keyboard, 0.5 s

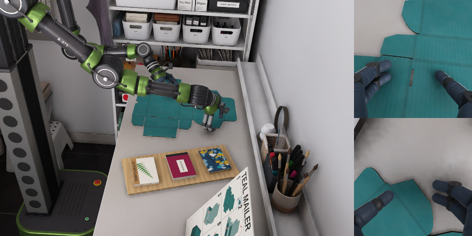R 211 896 1194, 27 95 16, -57 29 -77, 60, tips 0 -39 138, 12 38 138, -12 38 138. L 27 902 1462, 66 75 6, 0 8 -100, 72, tips 0 46 146, 12 -43 147, -12 -45 147. Base. Camera 923, 3 59 81, 100 -5 0

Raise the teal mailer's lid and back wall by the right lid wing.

R> f10 w3 x1 L> x1 thumb 0 -1 0
